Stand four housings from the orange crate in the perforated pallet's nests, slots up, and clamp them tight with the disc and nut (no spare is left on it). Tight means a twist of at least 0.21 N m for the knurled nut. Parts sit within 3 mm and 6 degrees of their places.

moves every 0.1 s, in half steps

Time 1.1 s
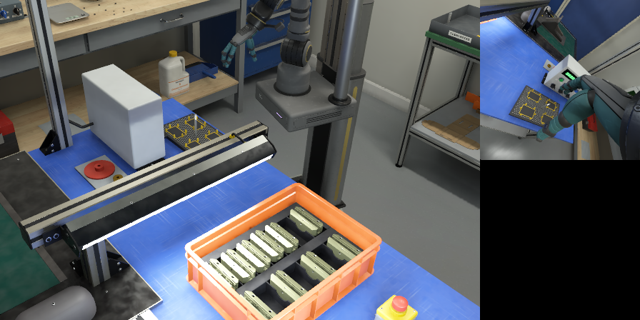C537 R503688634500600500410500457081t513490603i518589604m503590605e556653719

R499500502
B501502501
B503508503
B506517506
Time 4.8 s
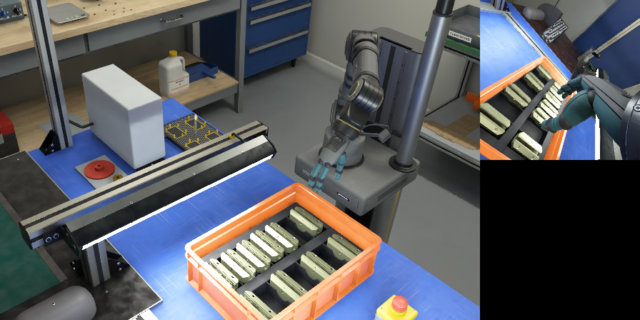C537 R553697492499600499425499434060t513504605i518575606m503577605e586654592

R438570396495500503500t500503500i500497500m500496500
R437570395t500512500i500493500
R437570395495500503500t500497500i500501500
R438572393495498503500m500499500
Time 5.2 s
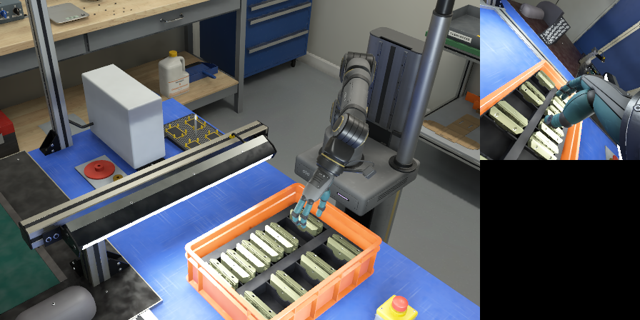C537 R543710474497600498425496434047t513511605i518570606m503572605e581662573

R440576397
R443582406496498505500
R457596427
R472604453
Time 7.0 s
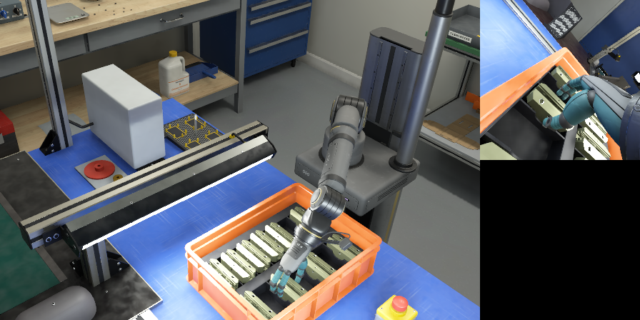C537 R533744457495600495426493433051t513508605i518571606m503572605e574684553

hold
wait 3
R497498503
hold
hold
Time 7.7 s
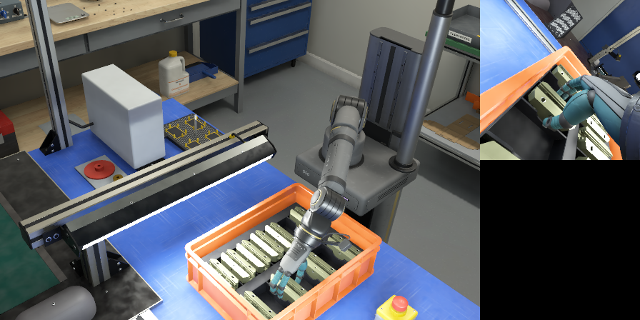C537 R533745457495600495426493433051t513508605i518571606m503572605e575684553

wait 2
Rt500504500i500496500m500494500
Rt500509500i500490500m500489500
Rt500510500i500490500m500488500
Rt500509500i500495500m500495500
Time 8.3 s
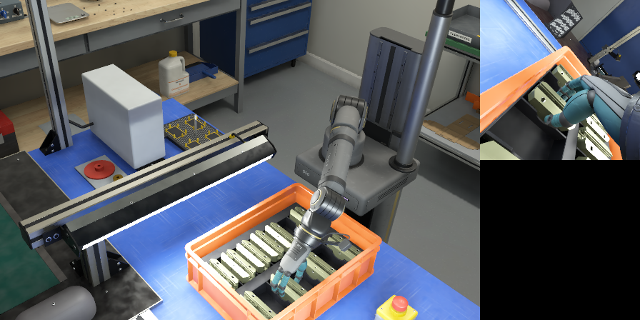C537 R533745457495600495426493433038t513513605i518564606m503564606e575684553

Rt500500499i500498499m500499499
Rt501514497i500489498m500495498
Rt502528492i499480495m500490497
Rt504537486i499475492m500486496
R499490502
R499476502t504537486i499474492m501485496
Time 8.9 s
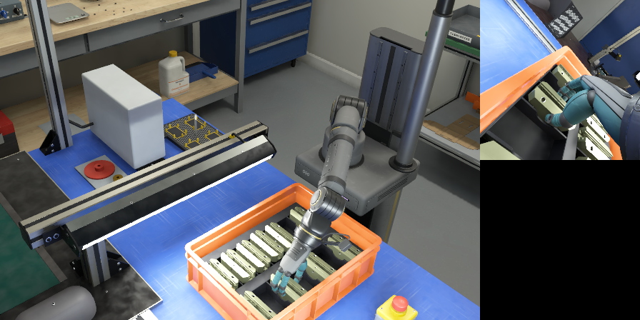C537 R533745457495600495426493433035t513515604i517562605m503563605e575684553

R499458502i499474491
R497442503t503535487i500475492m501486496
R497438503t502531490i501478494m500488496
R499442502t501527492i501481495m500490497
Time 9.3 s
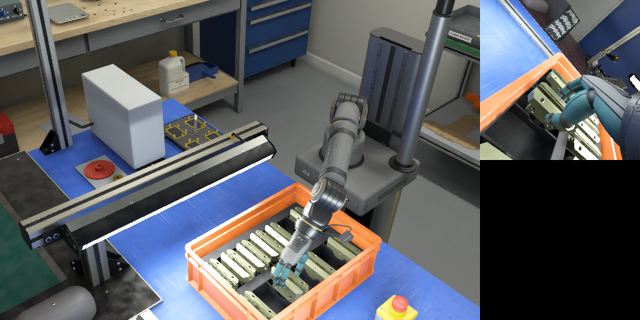C537 R533737457495600495426493433035t513515605i517562606m504562606e574682554

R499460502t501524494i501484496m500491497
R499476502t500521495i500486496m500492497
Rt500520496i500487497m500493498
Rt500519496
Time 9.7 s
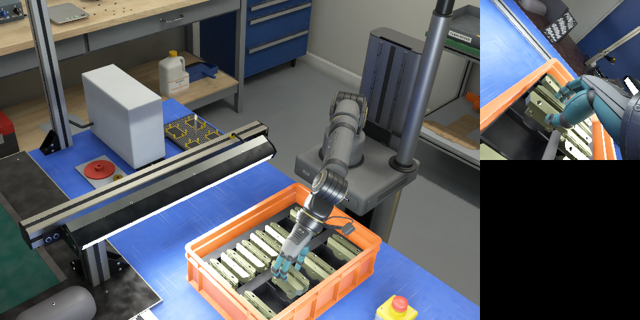C537 R533732457495600495426493433026t512520604i517556604m503560605e574682554

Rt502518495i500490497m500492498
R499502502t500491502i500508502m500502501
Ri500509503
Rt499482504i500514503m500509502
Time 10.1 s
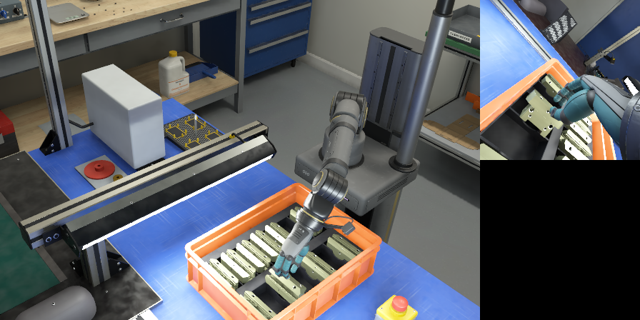C537 R533732457495600495426493433018t513526603i517555605m503557605e574682554

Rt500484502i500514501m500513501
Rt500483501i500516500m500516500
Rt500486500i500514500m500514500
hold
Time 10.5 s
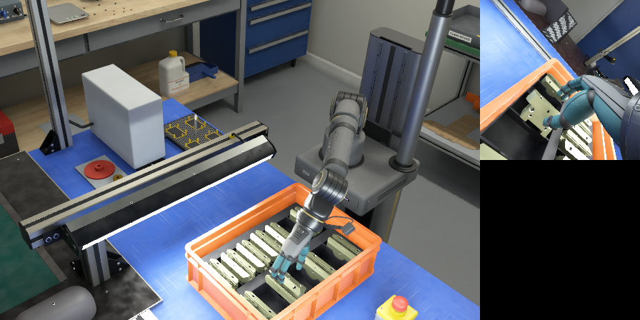C537 R533732457495600495426493433054t513507605i517573606m503573605e574682554

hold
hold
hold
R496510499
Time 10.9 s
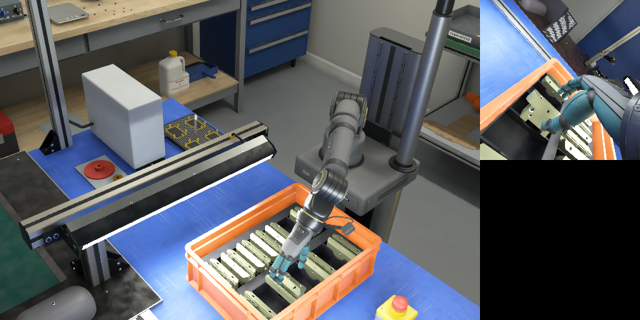C537 R533732457495600495426493433062t513502605i517577606m503577605e574682554

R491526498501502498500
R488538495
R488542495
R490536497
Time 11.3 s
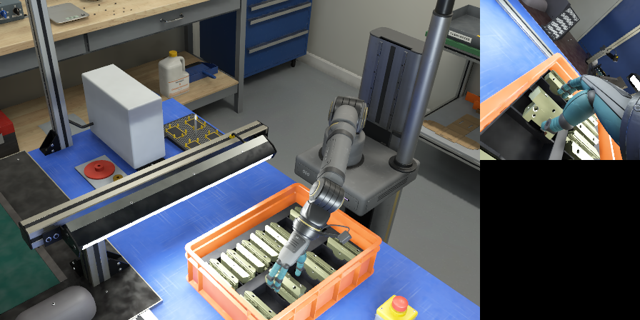C537 R532739456495600496425494434062t513502605i517577606m503577605e573685553

R494528498
R497520497
R500516497
R501512496
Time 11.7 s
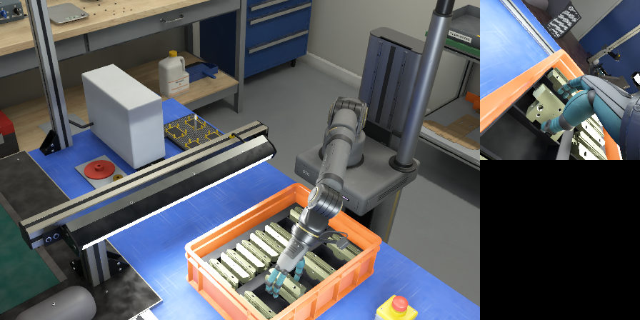C537 R531742455495600496425494434063t512501604i517577606m503577605e573687551

R501512496
R503508500
R508504506
R511498512
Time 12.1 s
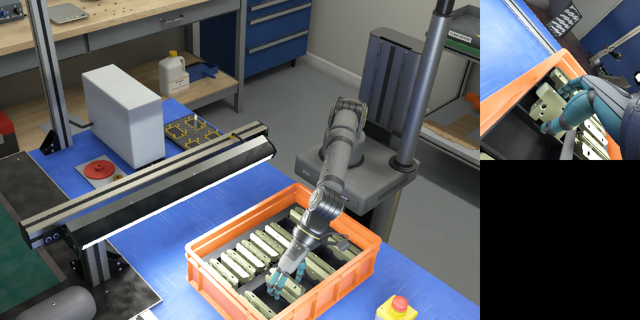C537 R532743455495600496425494434064t512501604i517577606m503577605e573687551

R513494513t502503501
R511492512t501501500
hold
hold
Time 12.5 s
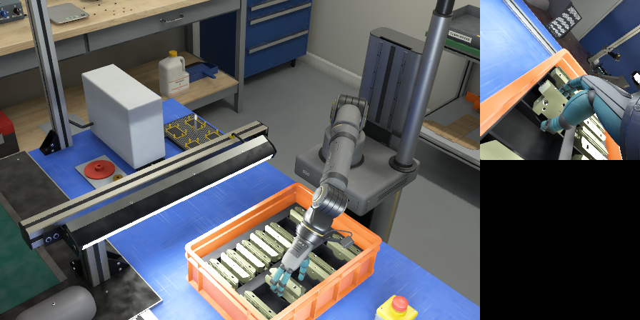C537 R534742457495600496425494434062t513502605i517577606m503577605e575684553

R500498503498500499500
hold
hold
R497498500
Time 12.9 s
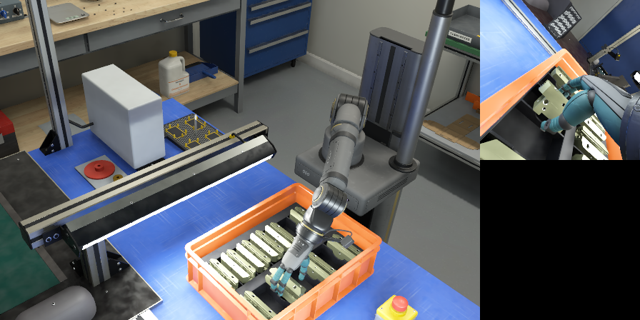C537 R534742457496600495425494434063t513502605i517578606m503577605e575683553

R491498498500500494500i500499500m500499500
R484500494501502490500
R483500496503500481500
R486502498505500475500
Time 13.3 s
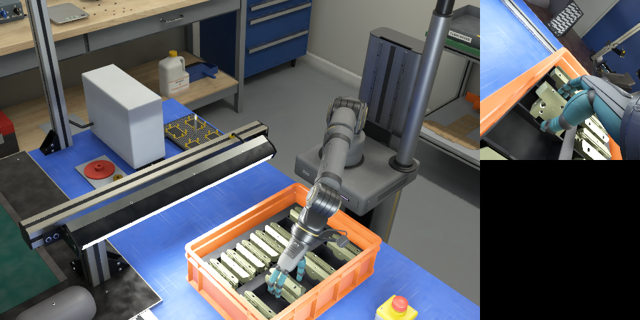C537 R532742456502600496425499434062t513502605i517577606m503577605e572686552

R489500501506498471500
R490500502507498470500
R492500501506498474500
R493500502504498480500
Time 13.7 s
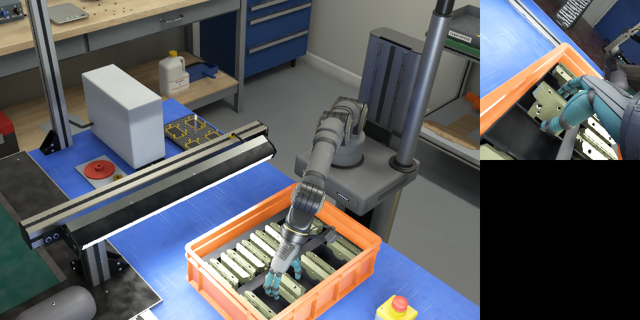C537 R532743456519598500427514434062t513502605i517577606m503577605e566694550

hold
hold
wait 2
Rt500506500i500496500m500495500
Rt500511500i500490500m500489500
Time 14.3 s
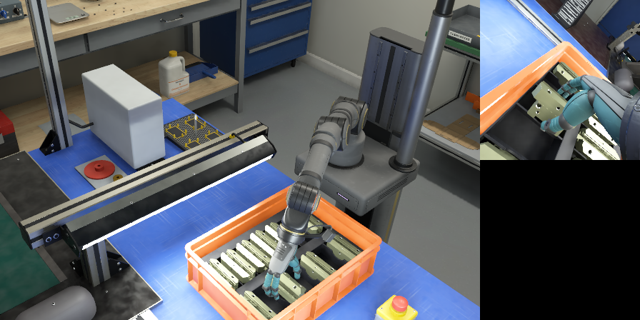C537 R531743456522598501427517433060t513503605i517576606m503576606e565698549

Rt500512500i500490500m500488500
Rt500511500i500490500m500488500
Rt500505499i500497499m500498499
Rt501520497i500489499m500495498
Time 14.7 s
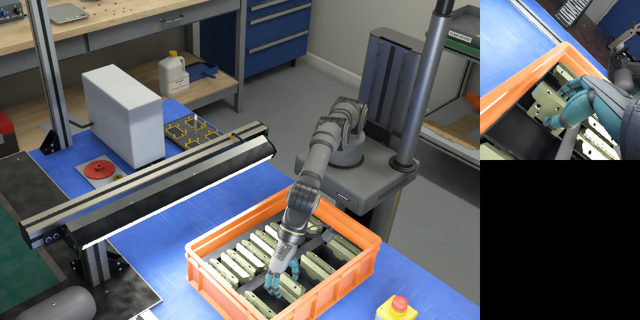C537 R531743456522598501427517433046t513510605i517569606m503567606e565698549

Rt502534491i500480496m501490497
Rt503536489i500477495m501488497
R500498500499500502500t503537487i499474494m500484496
R500496500495500506500t503536486i499474493m500483495
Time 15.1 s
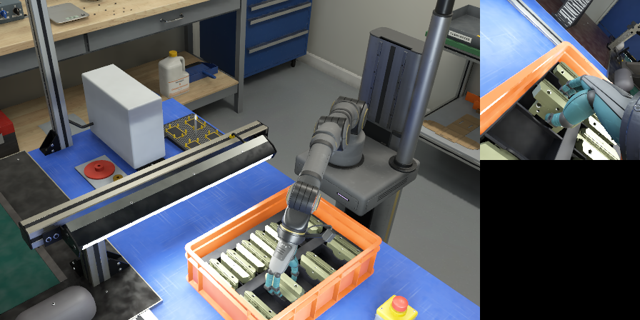C537 R532743456522598501427517433038t513515604i518566605m504566605e565698549

R503494500488500511500m500484496
R503492503483500517500
R504490501480500520500
R503488503478500523500
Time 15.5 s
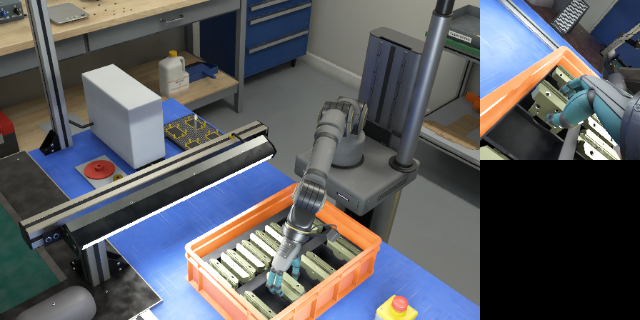C537 R532742456514599493426505433037t513515605i517565605m503564605e567687553

R503488503480498520500t503536486i500477494
R505490504484498516500t503535487i500478494m501487496
R503492503489498509500
R500494503t503533489i499480495m500488497
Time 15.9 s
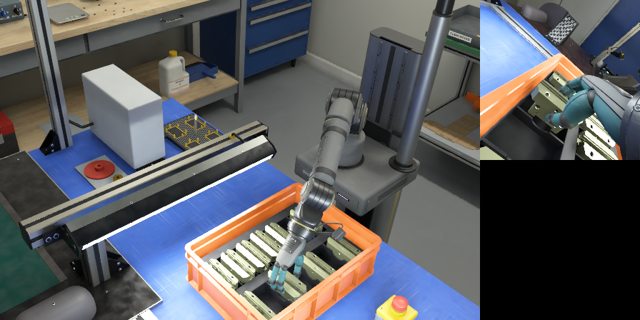C537 R532741456504599483427491432037t513515605i519564605m504564605e572680556

hold
Rt503532489
hold
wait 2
Re515502494
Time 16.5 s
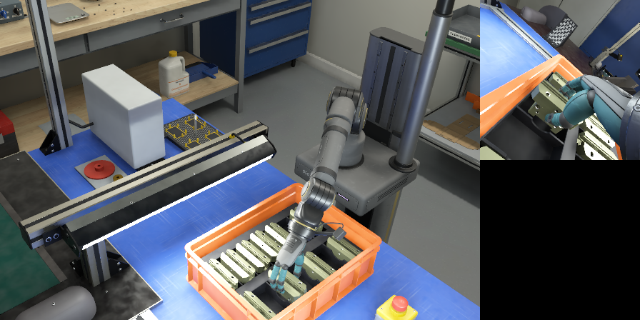C537 R532741456503598482427490432037t513515605i518565605m503564605e572680556

hold
Re530504489
Re532504487
R499482502
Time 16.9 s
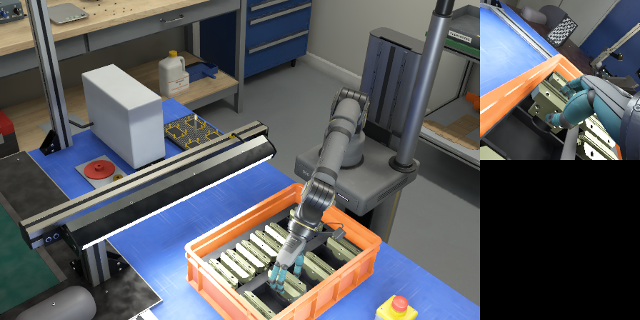C537 R532741456503598483427490432037t513515605i518565605m503564605e576680555

R499462502t503531490i499481496
R501432514499502502500
R506410534
R516404565
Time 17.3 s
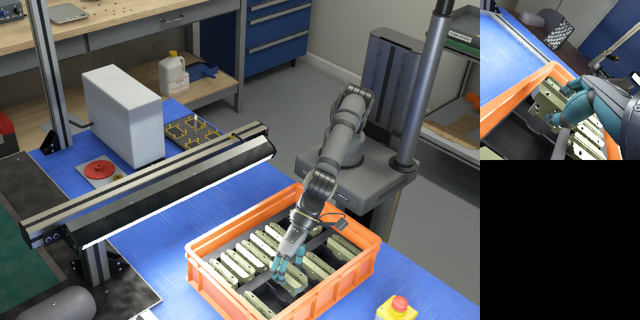C537 R533732457502598482427489432037t513515605i517565605m503564605e579676557

R521418596
R529432618m501489497
R531440628
R531442631
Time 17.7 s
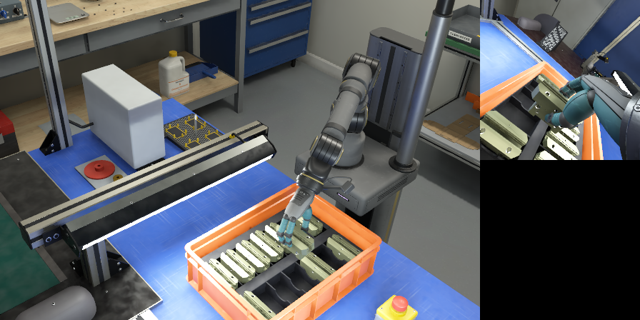C537 R537719475502598481427488433037t513515605i518565605m504564605e584661574

R529444631
R529444631
R530444629
R531446631
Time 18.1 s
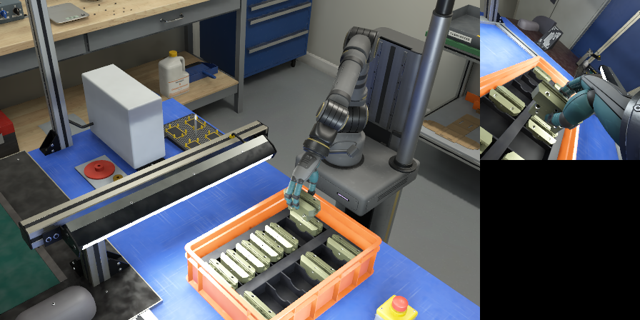C537 R542710497502598481427488433037t513515605i518565605m504564605e585653598

R530450632
R530460635502500501500
R531472638
R529486639500500503500
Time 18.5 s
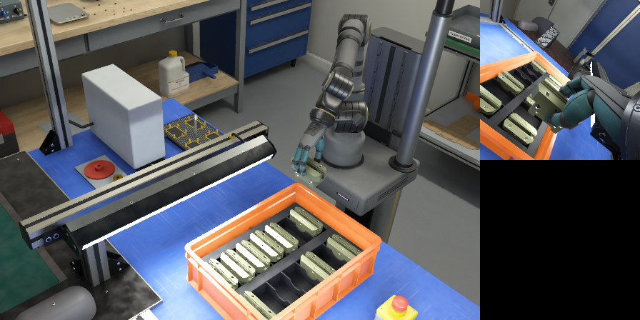C537 R548703520501598481427488433037t513515605i518565605m504564605e585655624

R522496641499500504500
R510502641499500504500e517580642
R494502641499502504500e509596635
R475502638499502504500e506608620
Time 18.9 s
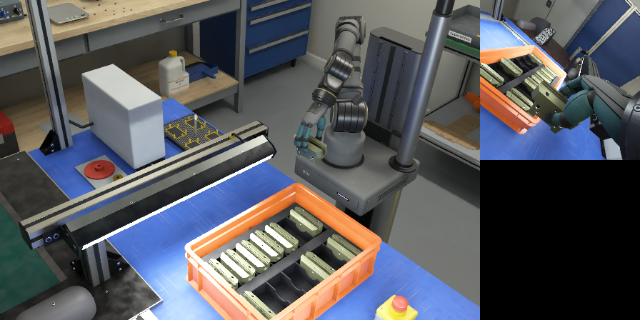C537 R550702544499598479427485433037t513515605i518565605m504564605e588667649

R457502636499502504500e513612602
R440502630500500506500e518608581
R428500623500500506500e518598562
R416502615499502507500e515586544
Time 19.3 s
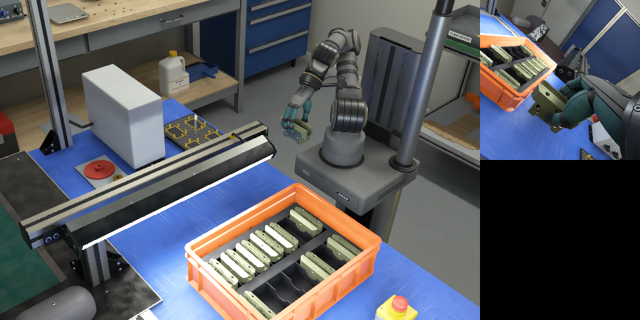C537 R541703566496597477428481434037t513515605i518565605m504564605e591687665

R409506609498502506500e510572532
R401512605498502506500e504562524
R396516599e501542517
R392522595500502506500e499522507
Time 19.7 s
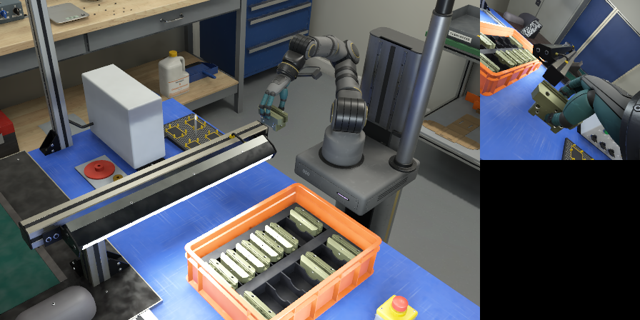C537 R525705584493596475428478434037t514515605i518565605m504564605e591698670

R388528586499502507500e504496498
R385532581e501476493
R383536577498502506500e492462488
R381540573498504506500e476458485
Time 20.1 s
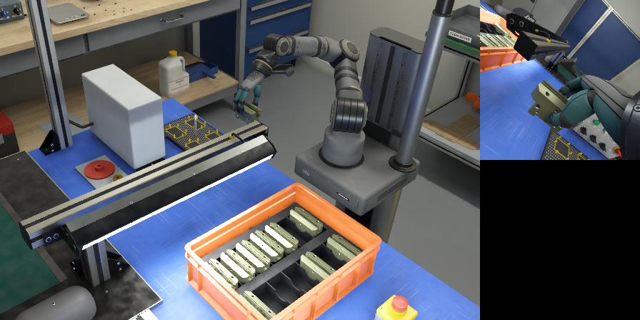C537 R506710598491596473429475435037t514515605i518565605m504564605e590697669

R380542569498504509500e458468488
R380544569e442482491
R378544567499502507500e430498493
R380544569498502506500e423508493
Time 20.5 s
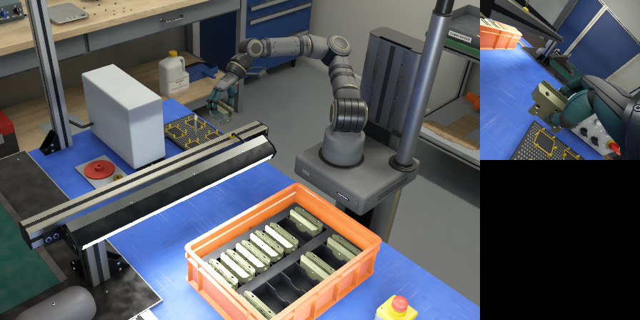C537 R486718610488595471429471436037t514515605i518565605m504564605e581693667

R381542570498502506500e420516490
R386538577499502507500e418518486
R390536585e416518479
R396534593e415520473
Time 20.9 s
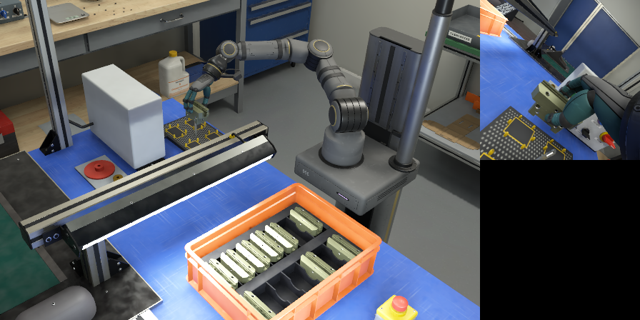C537 R466726622485594469429468437037t514515605i518565605m504564605e567697665

R403536596e413522466
R421554585e423526467
R443576565e439526473
R465582539e463522482
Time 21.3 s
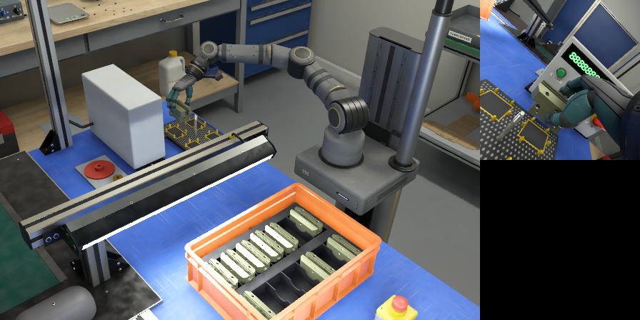C537 R452736637485594470429468437037t513515605i518565605m504564605e553702660

R485570518e481514492
R495542506e494504498
R499518502
hold
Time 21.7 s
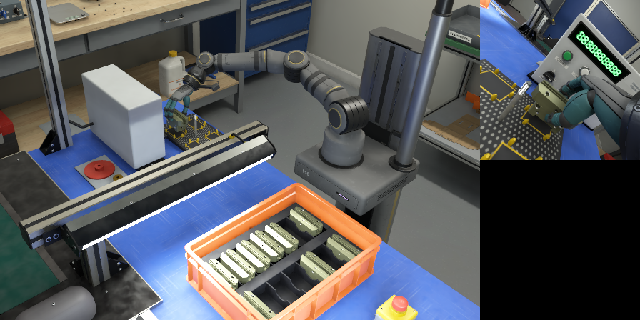C537 R450745639484594470429468437037t514515605i518565605m504564605e551704659

hold
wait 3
R500498497
R501498496
hold
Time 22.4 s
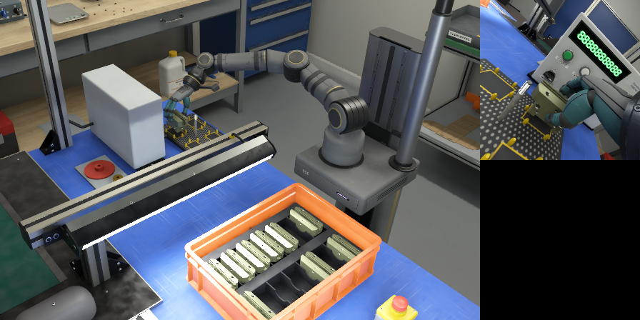C537 R450746639484594470429468437037t514515605i518565605m504564605e551703659

hold
hold
R496506499497498500500
R494516498e490508494
R494522498e485506493
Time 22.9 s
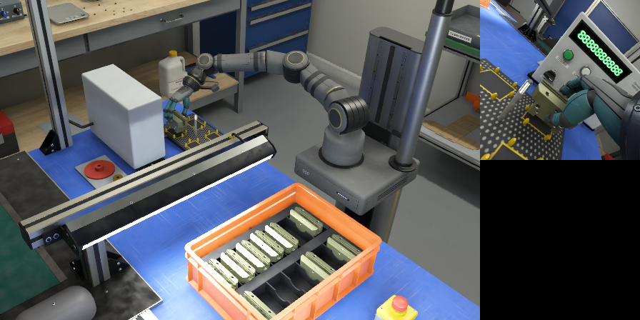C537 R449747639484594469430467437037t514515605i518565605m504564605e550705659

R497522500500498500500
R500518500
R500516500
R501510498
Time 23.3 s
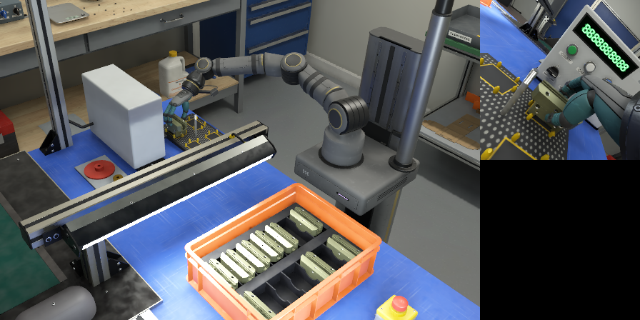C537 R449750639484594469430467436037t514515605i518565605m504564605e549706658

hold
hold
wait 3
R497500497t501516497i500490499m500494499
Rt500501500i500499500m500499500
